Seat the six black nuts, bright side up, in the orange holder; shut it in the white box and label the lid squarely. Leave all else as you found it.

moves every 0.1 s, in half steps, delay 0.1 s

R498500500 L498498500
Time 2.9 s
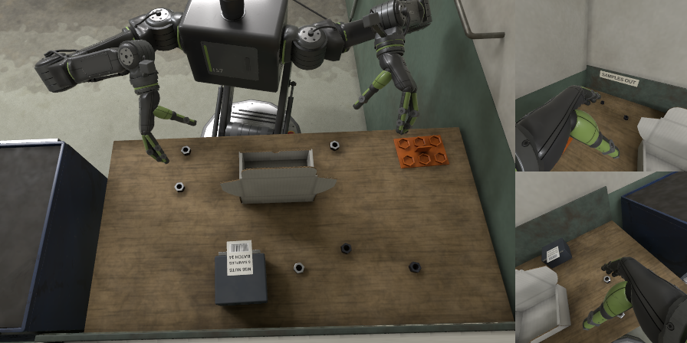C567 R443695356567567468442522422096t515488623i521606624m504606625r487607622l472604602e357689406 L563674357458566437432523569096t515512623i521394624m504394625r487393622l472396602e605693453

Lm500502500
Li498500500m500519499r500511501l500502501
Li496500500m500544485r500542494l502524507
Li495500500m502556462r502564467l506554496
Lm502543456r503553448l507562468
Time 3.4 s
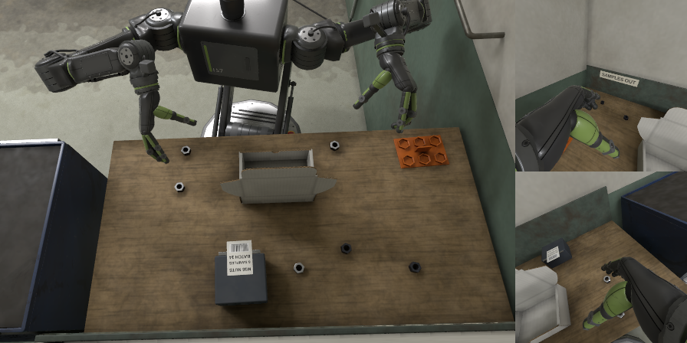C567 R443695356567567468442522422096t515488623i521606624m504606625r487607622l472604602e357689406 L563674357458566437432523569087t515512623i518395624m504426618r487421621l473409608e605693453

Li498500500m502519468r502524454l504539454
Lm501505486r501504475l502513462
Lm500501494l500499484
Lm500500495r500500497l501500495
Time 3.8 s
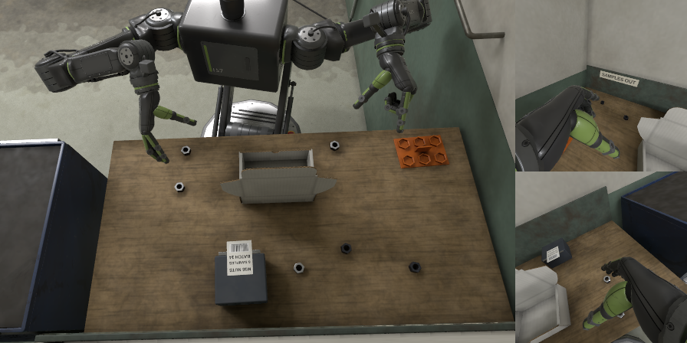C567 R443695356567567468442521422096t515488623i521606624m504606625r487607622l472604602e357689406 L563674357458566437432523569071t515512623i516395624m506457579r490460569l478461563e605693453

Rm500498500 Lr500500498
Ri498500500m500481499r500489501l500498501 Ll500500498
Ri496500500m500456485r500458494l502476507
Ri495500500m502444462r502436467l506446496 Ll500500499
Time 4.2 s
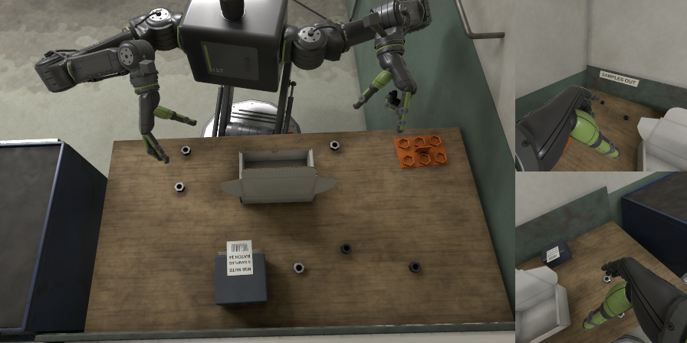C567 R443695356567567468442521422096t515488623i520606624m504595625r487600622l472603603e357689406 L563674357458566437432523569072t515512623i516395624m506456574r490460566l479461560e605693453

Rm502457456r503448447l507438468
Ri498500500m502481468r502476454l504461454
Rm501495486r501496475l502487462
Rm500499493r500500493l500501484
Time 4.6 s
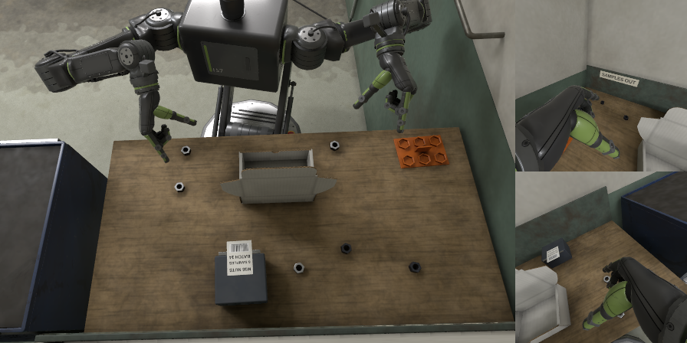C567 R443695356567567468442521422071t515488623i516604624m506544580r490540571l478538570e357689406 L563674357458566437432523569072t515512623i516395624m506456574r490460566l478461560e605693453

Rm500500495l501500495 Lt500499500i500501500
Rr500500498 L500506490500504500500t500488501i499511501
Rl500500498 L500520476502510502500
L504536456501520506500t500485501i500515501
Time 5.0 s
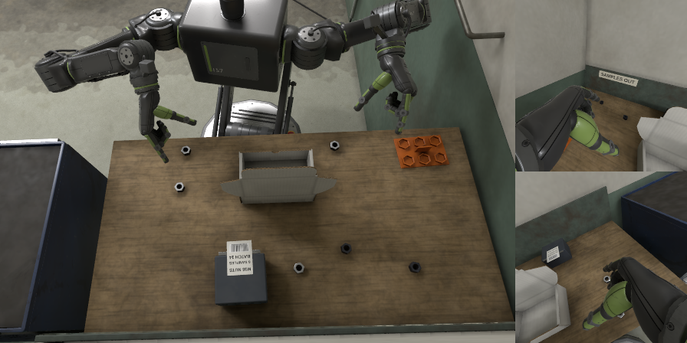C567 R443695356567567468442521422072t515488623i516605624m506544575r490540567l479539561e357689406 L563675356457565438433523571062t515506624i515401625m506456574r490460566l478461560e605694453

Rl500500499 L507550438501528508500t500487500i500514500
L509560430501532508500t500486500i500513500
L507562426503532509500t500493500i500506500
L507562426502532511500t501479498i502519498m500500497r500499498l501500498
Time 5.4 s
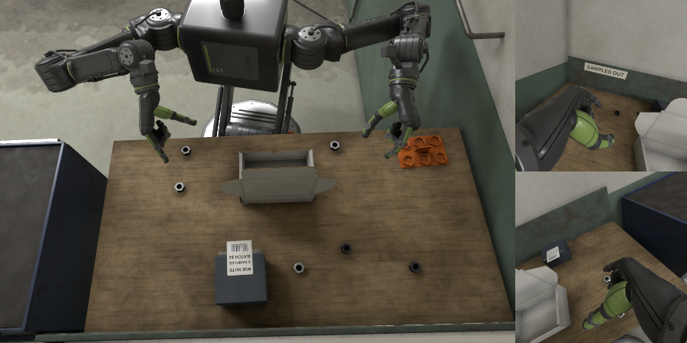C567 R443695356567567468442521422072t515488623i516605624m506544574r490540566l478539560e357689406 L564686343441563450449518584037t515490624i515418625m506456574r490460566l478461560e606697451

L507562426500534510500t500495500i500506500m500500499r500499500l501500500
L508562424500534510500t501482497i502519497m500500498r500499498l500500498
L507562426501532508500t499507501i499492501m500500502r500500501l500500501
L507562426501532508500
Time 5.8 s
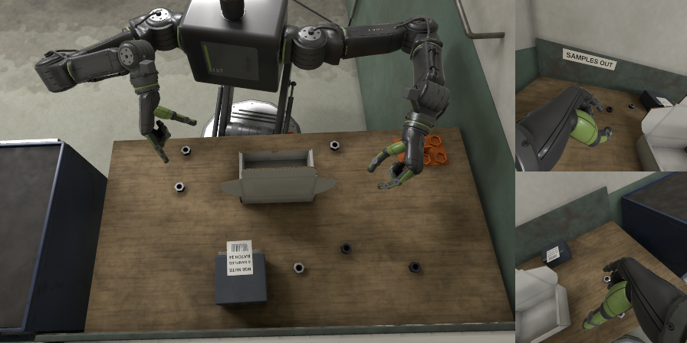C567 R443695356567567468442521422072t515488623i516605624m506544574r490540566l478539560e357689406 L565700327425558468471514595016t516475623i516432624m506456572r490459565l479461558e608699439

L507562428501532508500
L505558430501530506500t500505500
L503554427501530504500
L498540431502524498500
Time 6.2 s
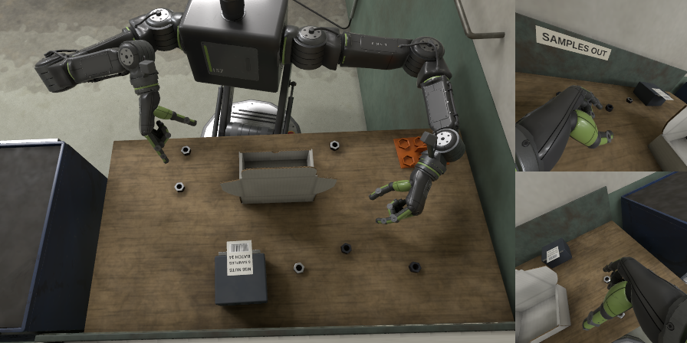C567 R443695356567567468442521422072t515488623i516605624m506544574r490540566l478539560e357689406 L567714312416554488494512599031t515485624i515421625m506456574r490460566l479461560e608699419

L491526435504518491500
L484508440507510481500
R498498502 L478492443507504473500
L473480446508498465500
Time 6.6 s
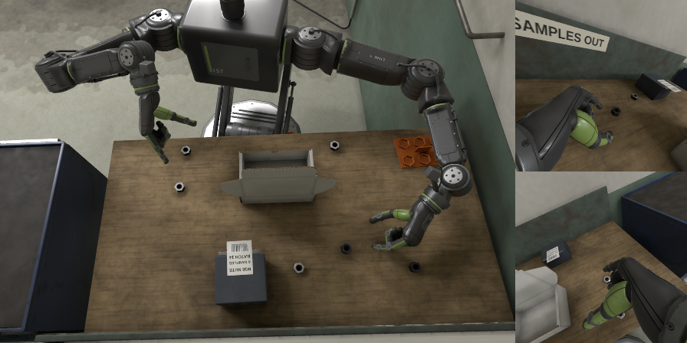C567 R443695355567567468442522422072t515488623i516605624m506544574r490540566l478539560e357689406 L565719298421561501507507600032t515486624i515421625m506456574r490460566l479461560e602696398

L470472450509494461500e466458443
L473470459506494465500
L479476468503496472500
L487486481503496482500
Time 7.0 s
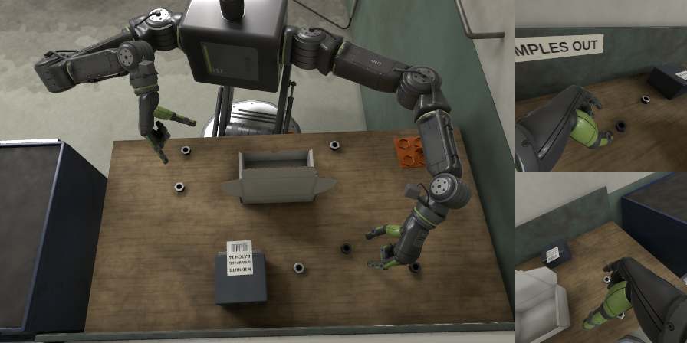C567 R442695355567567468442522422072t515488623i516605624m506544574r490540566l478539560e357689406 L560715288439579504505499600032t515486624i515421625m506456574r490460566l479461560e595689386

hold
hold
hold
hold
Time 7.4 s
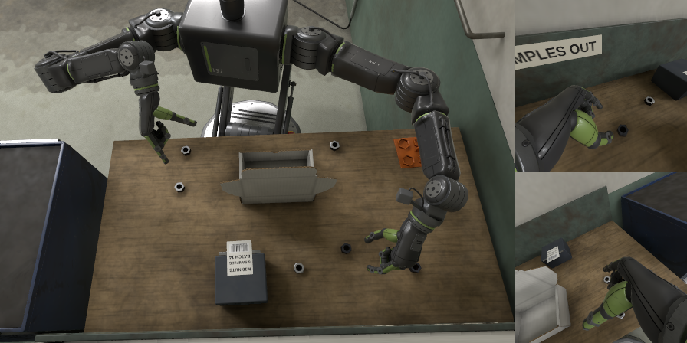C567 R443695355567567468442522422072t515488623i516605624m506544574r490540566l478539560e357689406 L559714286443582504504498600032t515486624i515421625m506456574r490460566l479461560e592686383

hold
hold
L497496504
hold
L497496504
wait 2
L498496502
R500492502 L498490502
R500480502e500484500 L498480502e500482500
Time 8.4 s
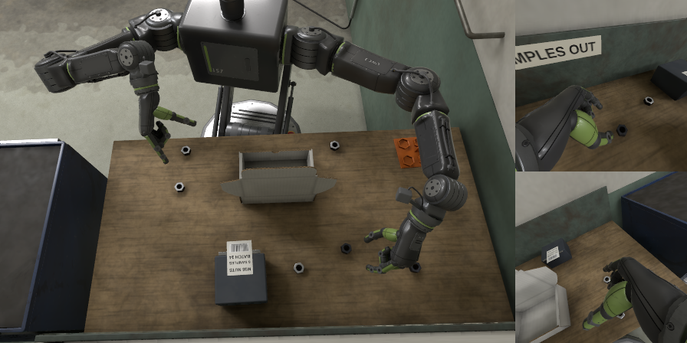C567 R443695355567567468442522422072t515488623i516605624m506544574r490540566l478539560e357689406 L559714286443582504504498600032t515486624i515421625m506456574r490460566l479461560e593686383

R498468502e500470500 L500466502e500466500
R497460504e500460500 L498456502e500458500
R497452504e500454500 L497450504e500456500
R498444502e502450498 L499444504e498454500
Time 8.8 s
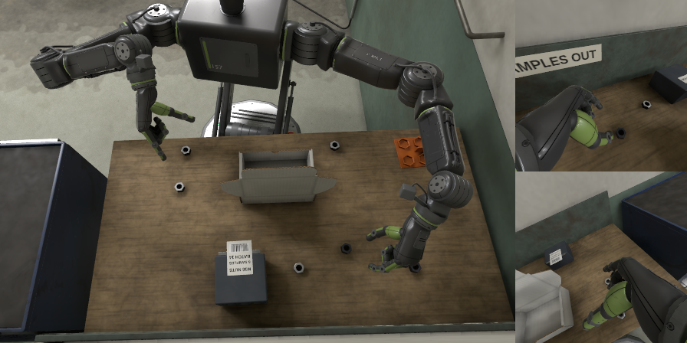C567 R443689355567567468442522422072t515488623i516605624m506544574r490540566l478539560e357683406 L559707286443582504504498600032t515486624i515421625m506456574r490460566l479461560e593680383

R500452502e502458498 L500452502e498460500
R500464502e500466498 L498462502e498466498
R498466502e500468500 L498466502e500466500
R497464504e500466500 L497462504e500466500
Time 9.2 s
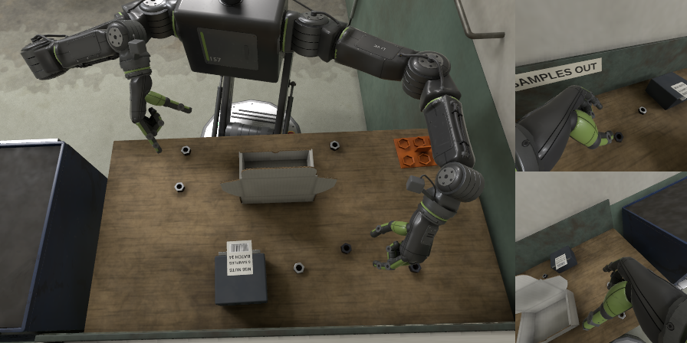C567 R443679355567567468442522422072t515488623i516605624m506544574r490540566l478539560e357673405 L559697286443582504504498600032t515486624i515421625m506456574r490460566l479461560e592671383

R497468504e500468500 L497464504e500468500
R497466504e500468500 L499464504e500468500
R498466502e500468500 L500464502e500468498
R498460502e500462498 L500460502e500464498
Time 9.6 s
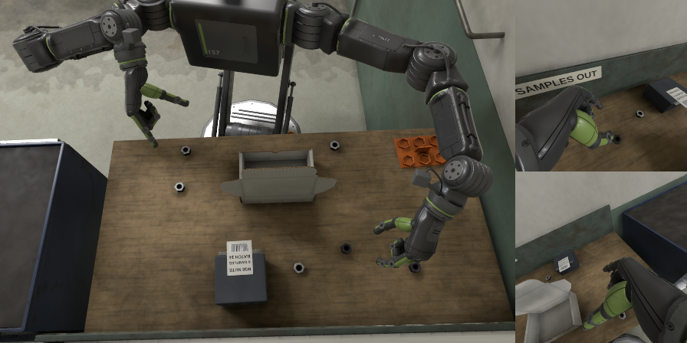C567 R443672355567567468442522422072t515488623i516605624m506544574r490540566l478539560e357666405 L559690286443582504504498600032t515486624i515421625m506456574r490460566l479461560e592664383

R500456502e500458500 L498456502e500458500
R499460504e500460500 L497458504e500458500
R497462504e500462500 L497458504e500460500
R497458504e500460500 L500456502e500460498
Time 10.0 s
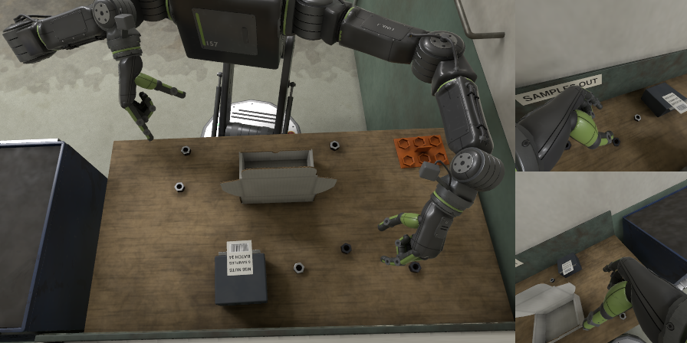C567 R443663355567567468442522422072t515488623i516605624m506544574r490540566l478539560e357658405 L559682286443582504504498600032t515486624i515421625m506456574r490460566l479461560e592655383

R498454502e500456500 L500454502e498456498
R500460502e500460500 L499460504e500460500
R499468504e500468500 L497466504e500464500
R499480504e498478500 L498478502e500474500
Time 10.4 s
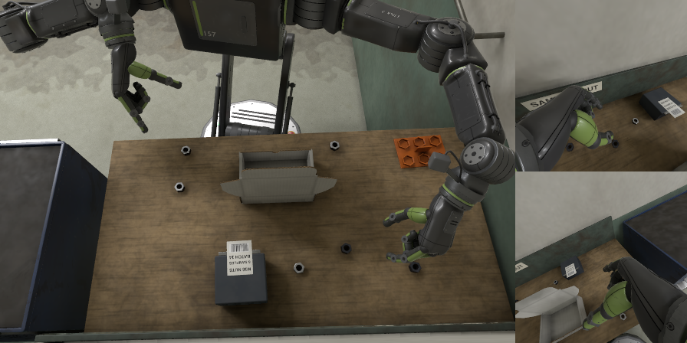C567 R443654355567567468442522422072t515488623i516605624m506544574r490540566l478539560e357648406 L559673286443582504504498600032t515486624i515421625m506456574r490460566l479461560e593646383

hold
hold
hold
L499494504
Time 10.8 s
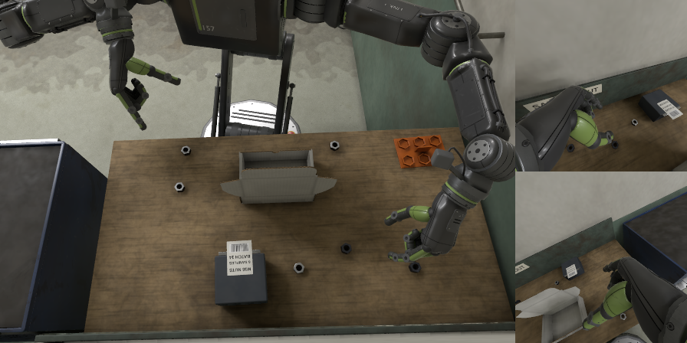C567 R443652355567567468442522422072t515488623i516605624m506544574r490540566l478539560e357646406 L559671286443582504504498600032t515486624i515421625m506456574r490460566l479461560e593643383

hold
hold
Le499512494
Le499524492
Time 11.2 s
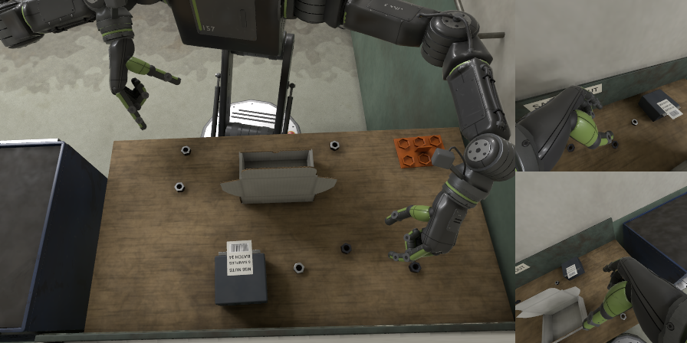C567 R443652355567567468442522422072t515488623i516605624m506544574r490540566l478539560e357646406 L559670286443582504504498600032t515486624i515421625m506456574r490460566l479461560e593643383

Le499526494
L497496504e499524494
R497496504 Le497524491
Le497522493
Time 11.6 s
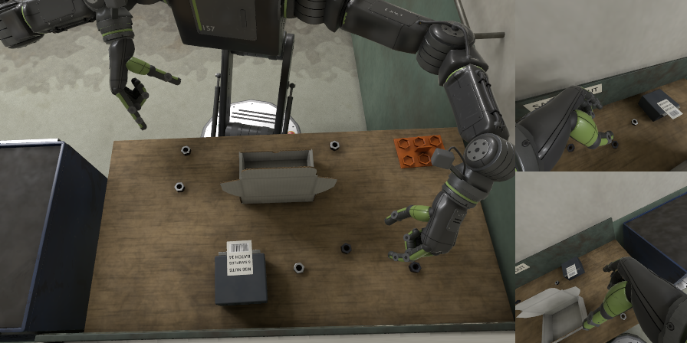C567 R443652355567567468442522422072t515488623i516605624m506544574r490540566l478539560e357646406 L559670286443582504504498600032t515486624i515421625m506456574r490460566l479461560e593648382

Le496526491
Re502500498 Le494526491
Re502500498 Le492526488
Le490524490
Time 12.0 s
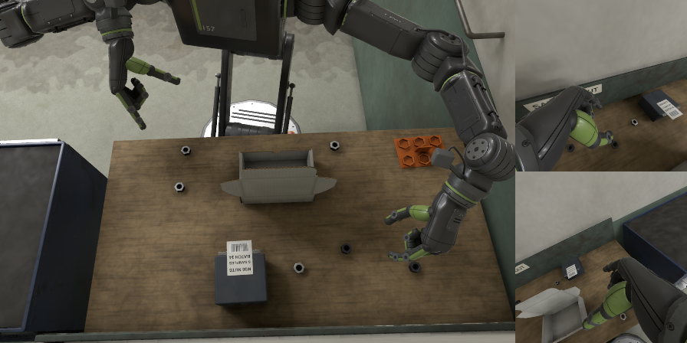C567 R443652355567567468442522422072t515488623i516605624m506544574r490540566l478539560e357646406 L559670286443582504503498600032t515486624i515421625m506456574r490460566l479461560e592654381

L498496502e490524490
Le488526488
Le486530487
L497496504e484532487
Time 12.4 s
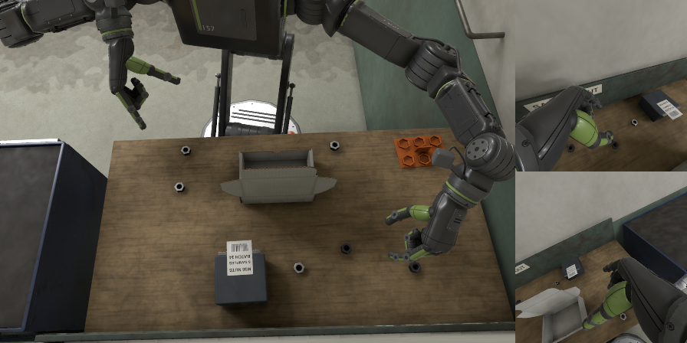C567 R443652355567567468442522422072t515488623i516605624m506544574r490540566l478539560e357645406 L559670286443582504504498600032t515486624i515421625m506456574r490460566l479461560e590659379

Le483526483
Le482526487
L498496502e477528482
Le473528479
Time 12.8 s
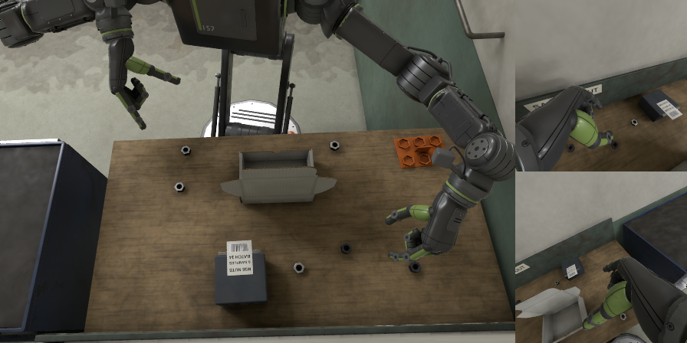C567 R443652355567567468442522422072t515488623i516605624m506544574r490540566l478539560e357645406 L559670286443582504503498600032t515486624i515421625m506456574r490460566l479461560e587665376

Le471526479
Le469526478
Le467524478
Le469518480
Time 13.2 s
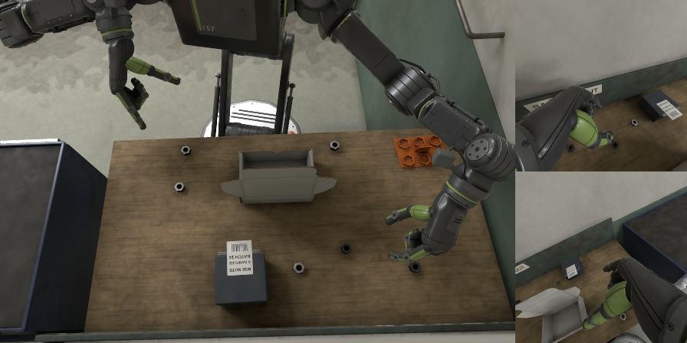C567 R443652355567567468442522422072t515488623i516605624m506544574r490540566l478539560e357646406 L559671286443582504504498600032t515486624i515421625m506456574r490460566l479461560e581672372

hold
hold
L499496504
hold
hold
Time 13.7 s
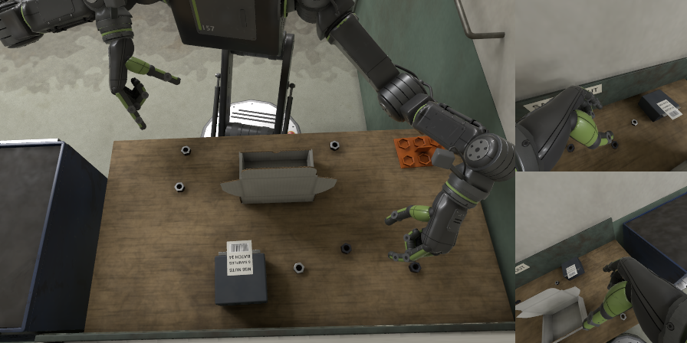C567 R443652355567567468442522422072t515488623i516605624m506544574r490540566l478539560e357645406 L559671286443582504504498600032t515486624i515421625m506456574r490460566l479461560e577674370

R507502505503498492500t500510501i499490501 L504502511498498500500t500488500i500511500
R520506512509494485500t500512501i499489501 L512508524498496500500t500487500i500512500
R542508526517488473500t500513501i500487501 L525518541500492502500t500488500i500512500
R559510535525484462500t500512500i500487500 L535524555499490504500t500496499i500504499m500500499
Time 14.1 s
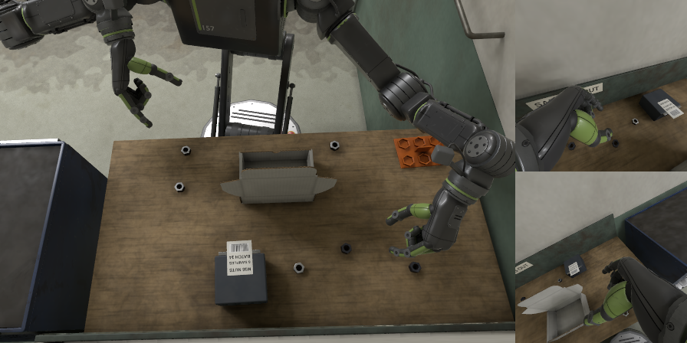C567 R445652356571564472444527421060t515496624i515597625m506544574r490540566l478539560e357647405 L560672288443582503502498600020t515478624i515429626m506456574r490460566l479461560e579676372

R567506545533482451500t500513500i500487500 L539528564499488504500t500498500i500502500m501500500
R570500551539480444500t500513500i500488500 L541530566500488502500t500497499i500505499m500500499e534546569
R564488552541482442500t500512500i500488500 L539530566500488502500t500499500i500501500m500500501
R554478550543484443500t500511500i500495500 L537530564500488502500t500496499i500505499m499500500r500500499
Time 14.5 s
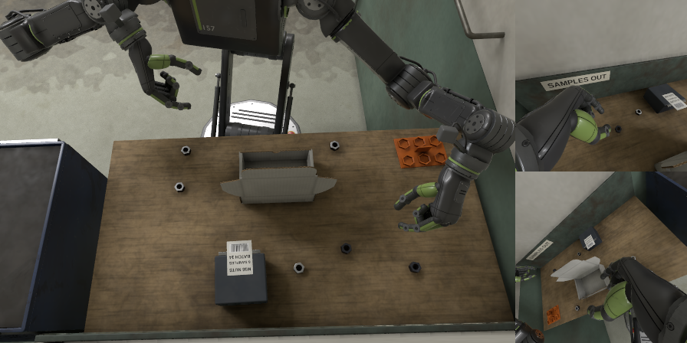C567 R460653366592540495470561427037t515511624i515582625m506544574r490540566l478539560e358655403 L569678301441581496493499600012t515472624i515434625m507456574r490460566l479461560e588686386

R544468547545486443500i500495500 L537530564500488502500t500502501i500498501r500501500
R537460543547486443500t500502500i500496500 L539532566500490502500t500498500i500503500m500500499r500500499l500500499
R528452538549488444500t500498500i500499500 L539532566500490500500t500502501i500498501m500500501r500500501l501500500
R517448531548490446500t500503499i500495499m500500499r500501499l501500499 L539532566502488498500m500500501l501500500
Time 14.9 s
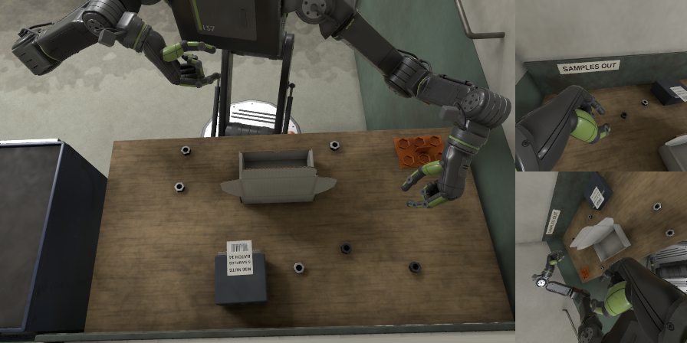C567 R471645377599497512509587452023t515521624i515574625m506544574r490540566l478539560e360666402 L577685314441580490484500599010t515471624i516436625m506456574r490460566l479461559e591695401

R506444523550492446500t500499500i500499500m501500500r500501500l501500500 L537532564503490494500m500500501l500500501
R499444516550492448500t500505499i500494499m500500499r500500499l500500499 L535532563504490491500
R488444508550492448500t501510499i501491499m500500497r500500497l500500498 L535532563504490487500
R480444500552492448500t500499500i500501500m500500501r500500501l500500501 L535534563507492483500
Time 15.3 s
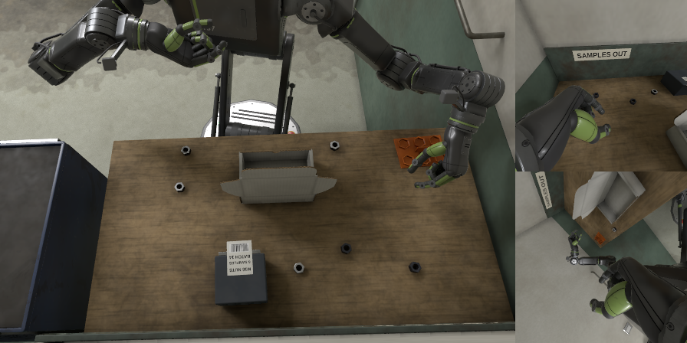C567 R473631382589455508546588488022t515521624i515571625m507544574r490540566l479539559e362676403 L586692328445582486475500597011t515472625i516435626m506457575r490460566l479461560e590703412

R473448491552492450500t500497501r500500501l500500501 L531532563507492481500
R467452482554492451500i499506501m500500502r500500502 L529532562508492477500
R458456474553494453500 L530532560509494473500
R453462469553494453500 L527532562512494470500
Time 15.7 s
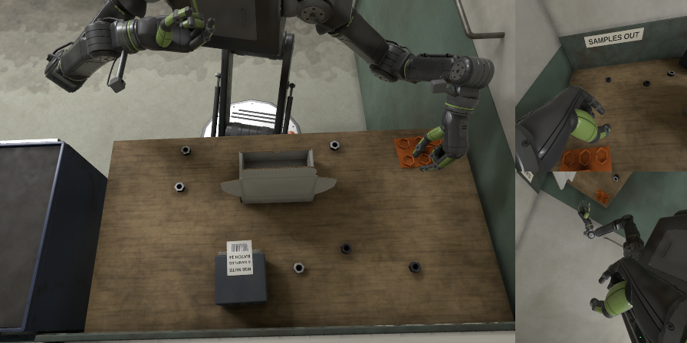C567 R467619379566426487575562524021t515521624i515572625m507543574r490540566l478539560e365687405 L594700342458590486468499595011t515472625i516435626m506457575r490460567l478461560e588708423

R448472462556494451500 L527532562512494468500
R443480457556494451500 L526532560512494468500
R438488452555492453500 L526534560512492468500
R436498448553492453500 L525530555512494470500
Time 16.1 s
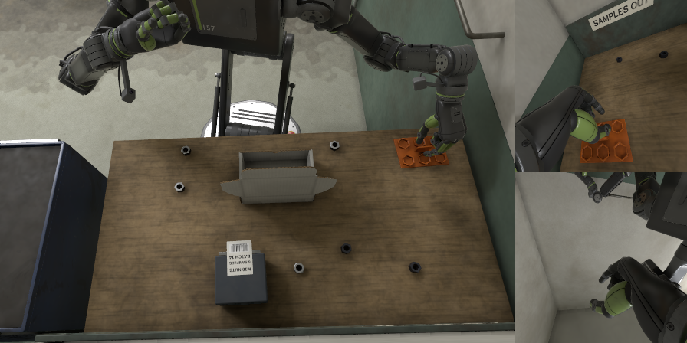C567 R455612369539419456587518545022t515521625i515572625m506543574r490540566l478539560e368697410 L602708355481598493463499593011t515472625i516435626m506457575r490460567l478461560e585711435

R435510444555494453500 L519522542511496475500
R433522443555494453500 L511514526507498485500
R433534443555494453500 L504506513503498492500
R433542443556494451500
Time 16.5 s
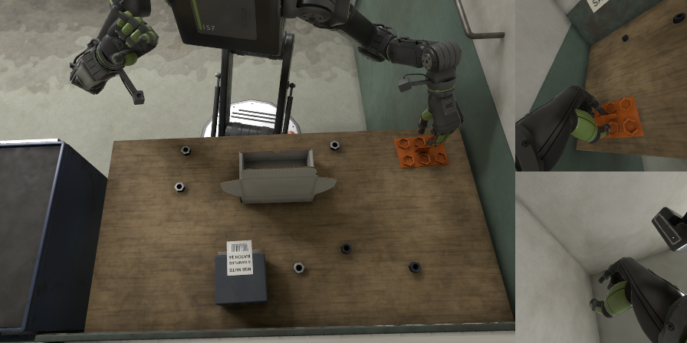C567 R440614356518435426582468548022t515521625i515572625m506543574r490540566l478539560e370704416 L607714365499600500460500592011t515472625i516435626m506457575r490460567l478461560e582712444

R434554447555494453500
R436564450555494453500
R439574454556496451500 L498498500
R442582459555496453500
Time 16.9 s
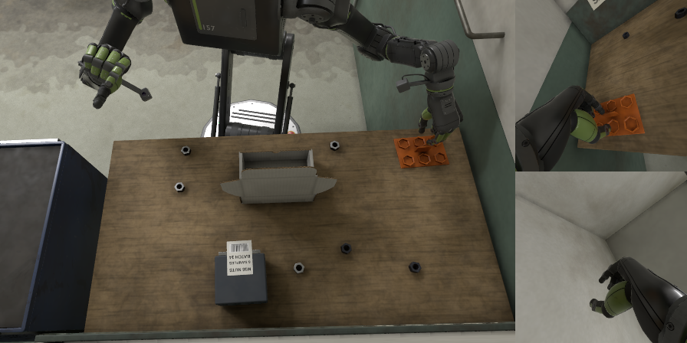C567 R426627343505469405560425528022t515521625i515572625m506543574r490540566l478539560e372710424 L607714365500600500459500591011t515472625i516435626m506457575r490460567l478461560e582712445

R447592466553496453500
R452600473553496453500
R457606480556496451500
R461610489556496451500
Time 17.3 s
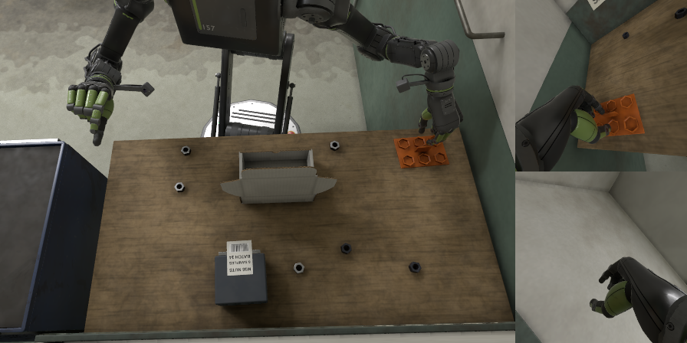C567 R415648334506508401528404494022t515521625i515572625m506543574r490540566l478539560e373715433 L607715365500600500459500591011t515472625i516435626m506457575r490460567l478461560e582712445

R470614499553498453500
R474618508556498451500
R482616519556498451500e491498551
R487614526553500453500e489494551
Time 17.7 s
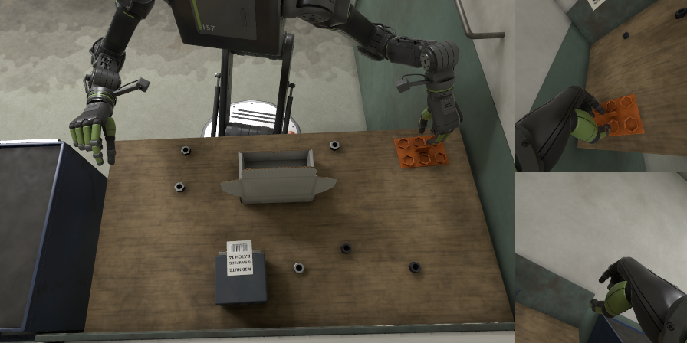C567 R409675334519544412494411454022t515521625i515572625m506543574r490540566l478539560e373717444 L607714365500600500459500591011t515472625i516435626m506457575r490460567l478461560e582712445

R492604531548500458500e491492547
R496586534543500465500e493492541
R499560526531500475500
R501536516519500485500
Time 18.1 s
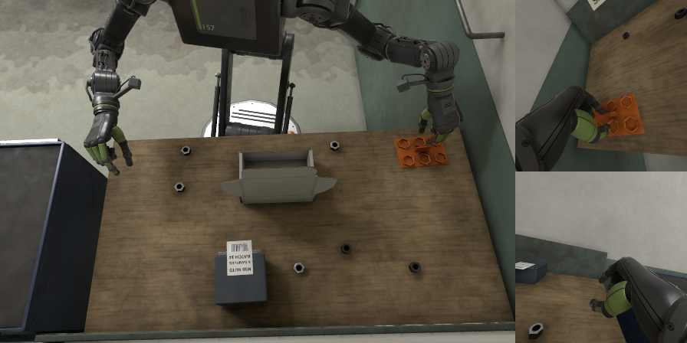C567 R408698341538564433471440426022t515521625i515572625m506543574r490540566l478539560e371716455 L607714365500600500459500591011t515472625i516435626m506457575r490460567l478461560e582712445

R499516508509500494500
hold
hold
hold
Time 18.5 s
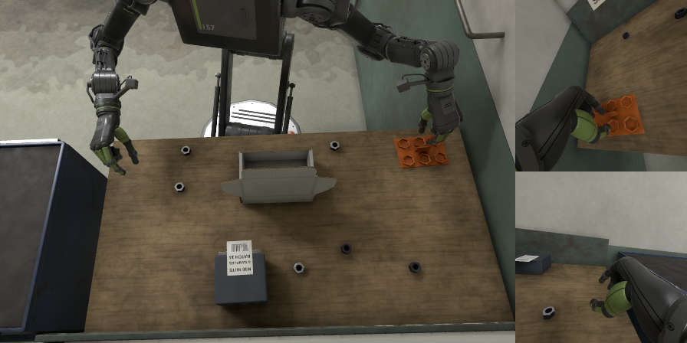C567 R408703343543567439467449421022t515521625i515572625m506543574r490540566l478539560e371715457 L607714365500600500459500591011t515472625i516435626m506457575r490460567l478461560e582712445

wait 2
L499500496
hold
L500498498
hold
